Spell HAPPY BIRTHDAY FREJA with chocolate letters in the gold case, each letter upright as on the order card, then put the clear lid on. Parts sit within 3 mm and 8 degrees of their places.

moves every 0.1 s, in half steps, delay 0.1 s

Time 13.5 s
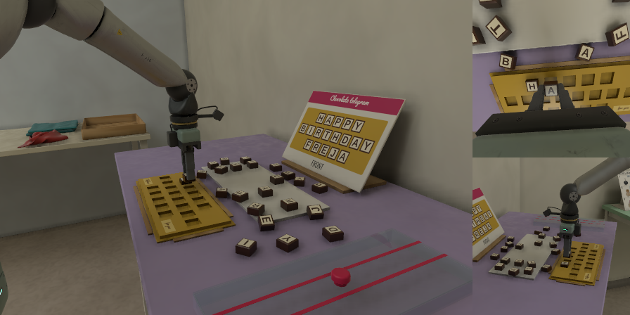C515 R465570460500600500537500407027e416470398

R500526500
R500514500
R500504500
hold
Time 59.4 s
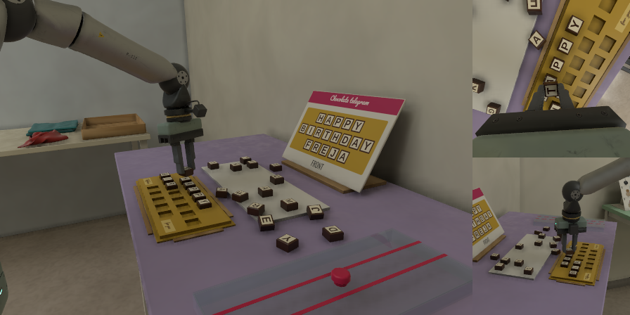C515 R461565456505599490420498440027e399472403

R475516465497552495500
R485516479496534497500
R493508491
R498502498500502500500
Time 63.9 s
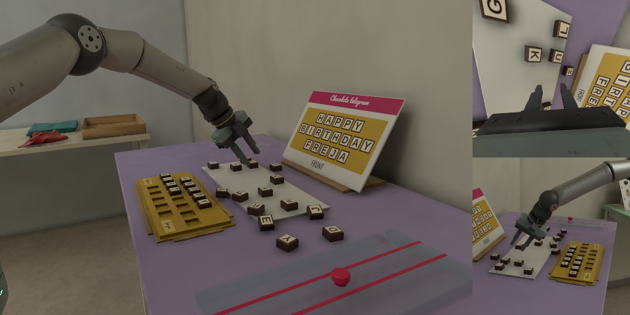C515 R511564486554582517556450566036e432490404

R540502529462432473500
R544504528460434471500
R544504528459436469500
R542506529459438469500
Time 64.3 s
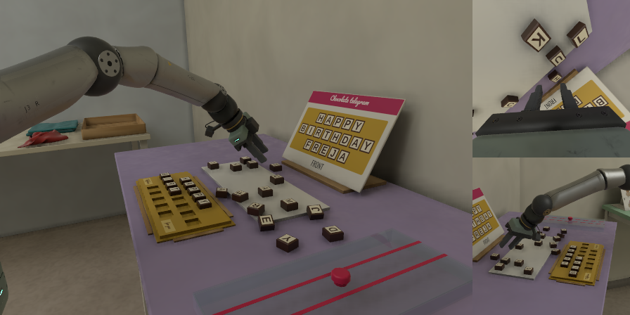C515 R520565492562576522505469595036e437500405

R540506529458442471500
R535508522464452474500
R524508514475466482500
R512504510488482490500
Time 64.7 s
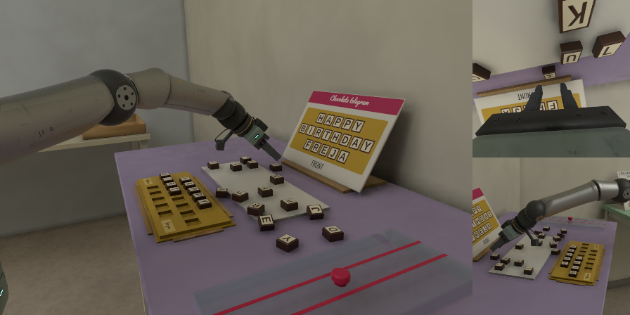C515 R528567497566570525467498594036e441512406

hold
hold
hold
R498518500
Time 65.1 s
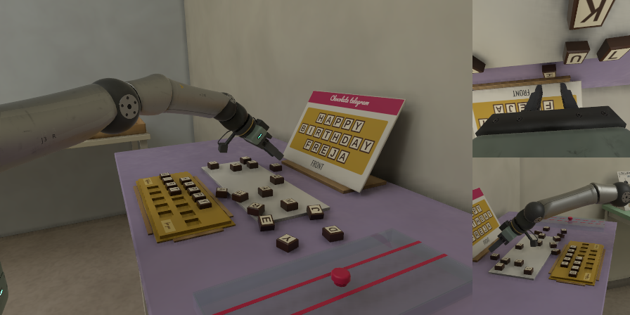C515 R528567497567570526464500593036e441514406

R498534500
R500536500
R500524500
R500512500
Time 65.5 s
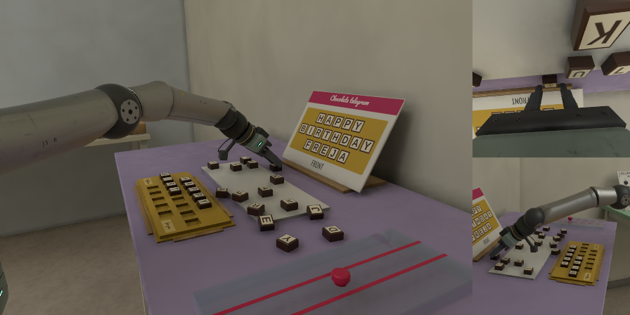C515 R528573497567570526464500593036e441517407

hold
hold
hold
R500500500500500500488
hold
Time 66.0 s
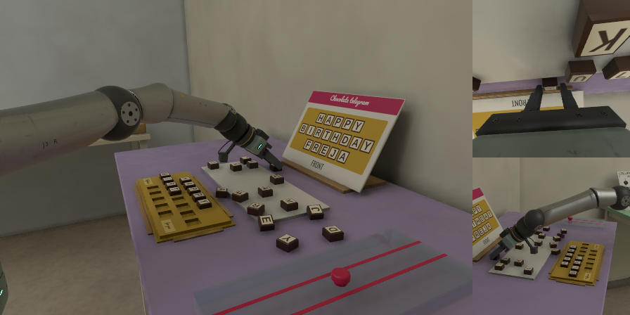C515 R528574497567570526464500593033e441518407

hold
hold
R500484500500500500497
R500456500500500500497
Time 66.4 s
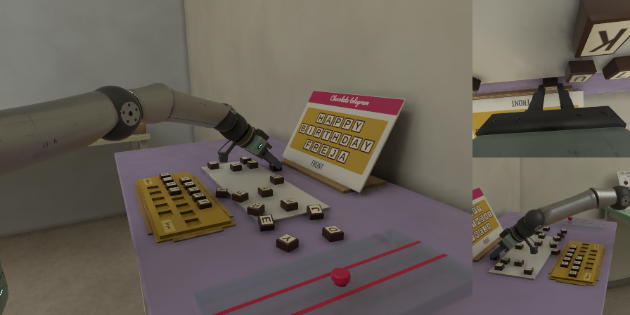C515 R528573497567570526464500593027e441517407

R495446495508506503497
R488464488518516513500
R477484482533530524500
R468492472547544534500
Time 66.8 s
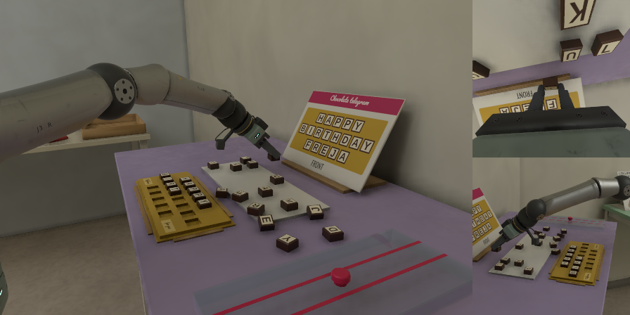C515 R525565495564572528477483596027e440503404

R459490467554552539500
R457492464554556543500e479420478
R459496467549558545500e483436479
R459494467547558546500e490442474
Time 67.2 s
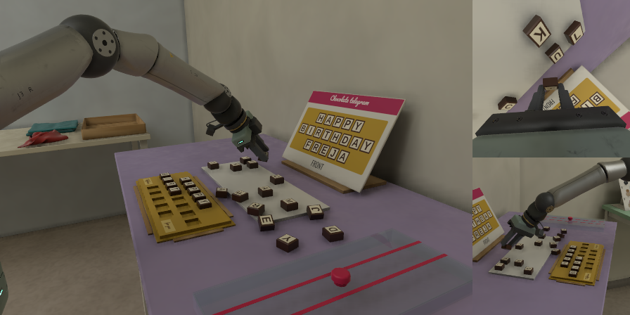C515 R516563488553578534527446580027e436485399

R461494467547560546500
R461496467545560548500
R459498467540560549500
R459496467538560551500
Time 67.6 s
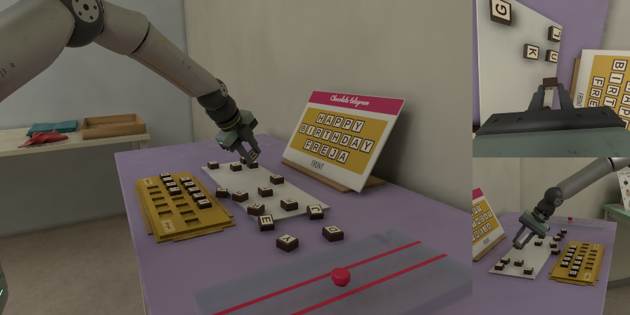C515 R507562480541582540576445535027e434474392

R459498469536562553500
R461500467534562554500
R461498467532562554500
R459498467530562554500
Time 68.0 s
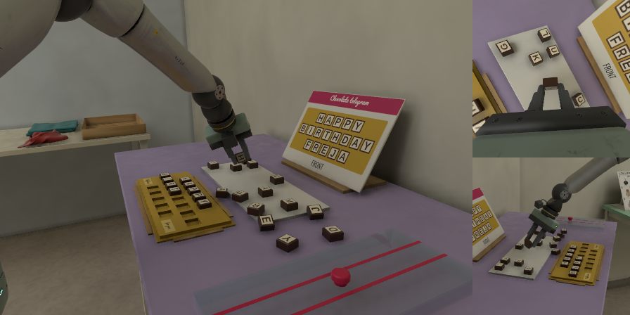C515 R498562473528584546596479481027e435466384

R459500467527562555500
R459500467525562559500
R459500467520562560500
R459502467518562560500
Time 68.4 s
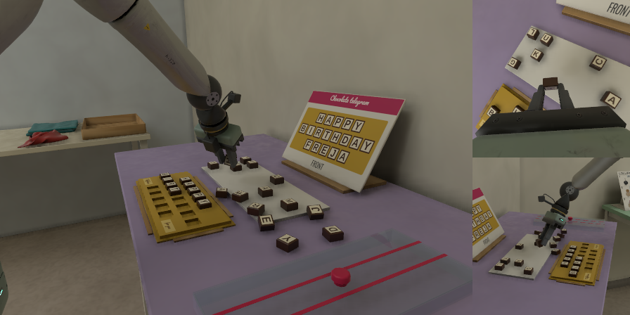C515 R489562466515584552574525438027e437460376

R459502469516562560500
R461504467512562561500
R461504467510560562500
R459504467510560564500
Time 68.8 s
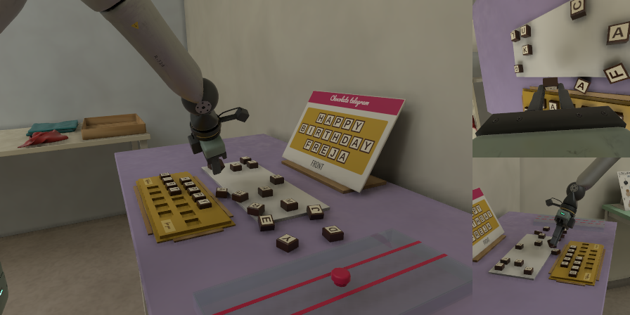C515 R480563459502582557518556419027e438456369

R461504467507560566500
R459504469503558565500
R459506467499556565500e498490488
R459506467497556566500e498492489
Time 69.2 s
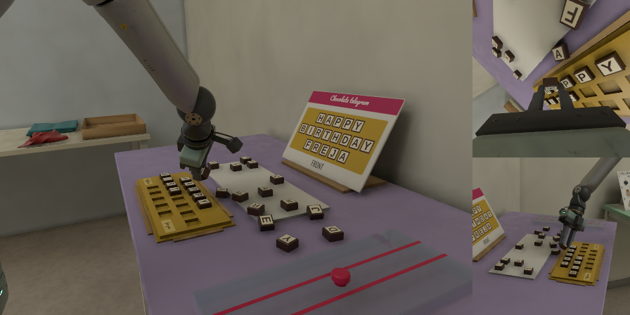C515 R471563451488578562454551427027e439454365

R461506467497556568500e502496488
R461508467494554570500
R464508472492546561500
R473512477492536547500
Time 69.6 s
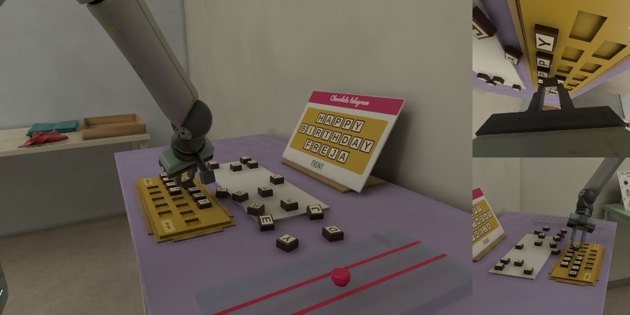C515 R463565445476571566412513454027e439453362

R482510485495522530500
R493504495498508512500
R498502500
hold
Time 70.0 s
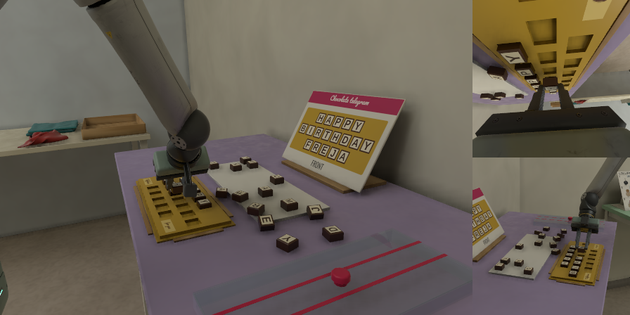C515 R460566443473569567407500463027e440453362

hold
R500516500500500500500
R502530500
R502532500
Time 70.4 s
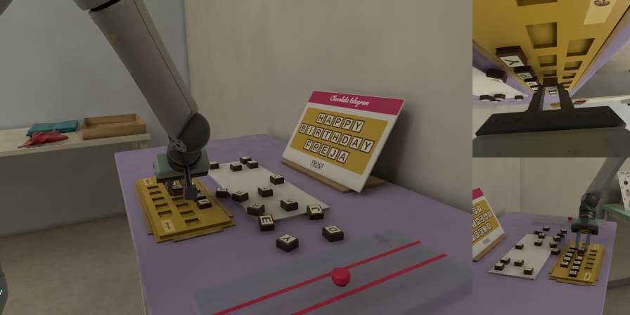C515 R461570443473569567407500463027e442455363

R500524498
R500514498
hold
hold
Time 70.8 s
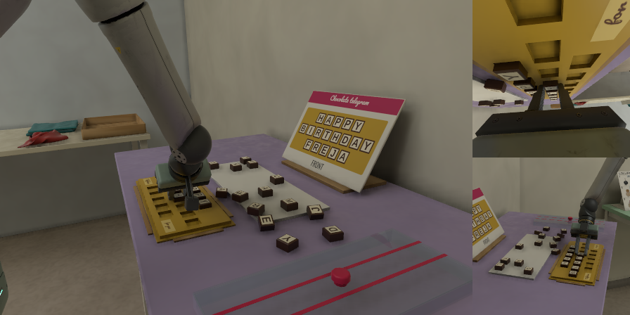C515 R461573443473569567407500463027e445457364

R500500500500500500510
R500500500500500500509
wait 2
R500498500
R500482500
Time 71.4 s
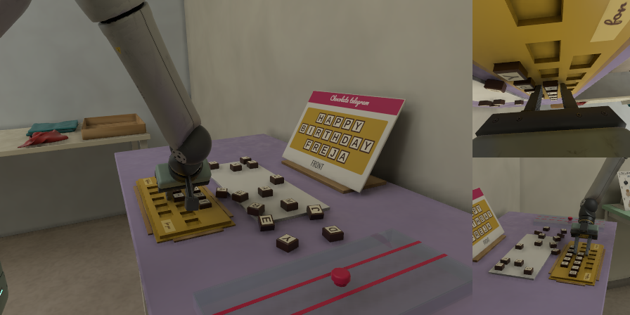C515 R461573443473569567407500463036e444457364

R502464498498500500500
R520466487494502499500
R545478473488502496500
R574486456481502495500
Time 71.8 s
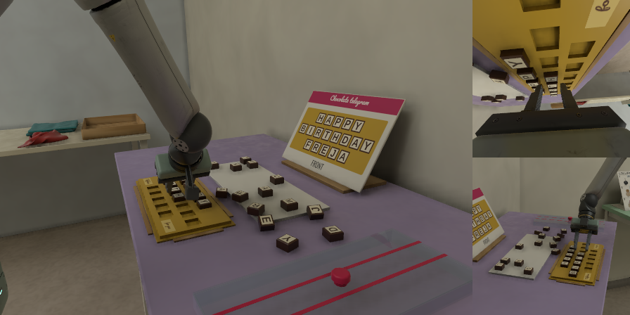C515 R464567440475572565407499464036e440453361

R595488443473502493500
R604494438471504491500
R602496438471504491500
R602498436471504491500
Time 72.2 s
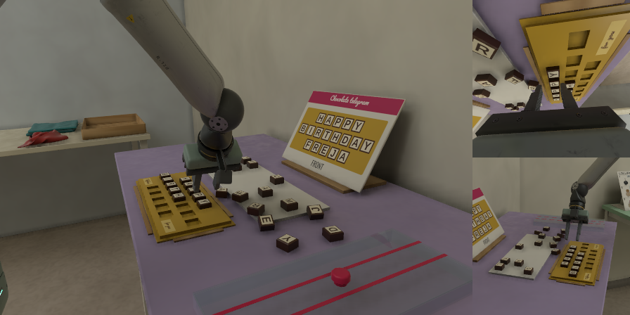C515 R484565428480584550406498467036e441454363

R604500436471504489500
R604502436471504489500
R604502438471504491500
R602504438471504491500
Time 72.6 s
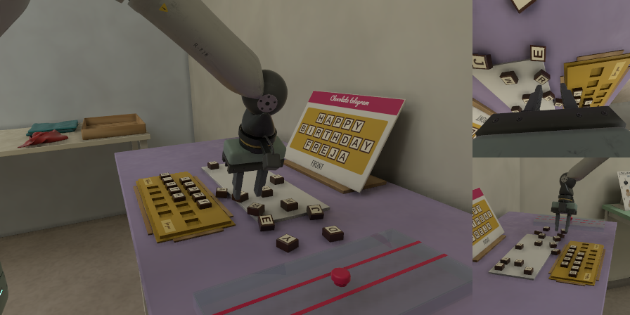C515 R507565414488594531405497470036e446460367

R602508438471504489500
R602510438472504487500
R599512440471504489500
R581514451477502490500
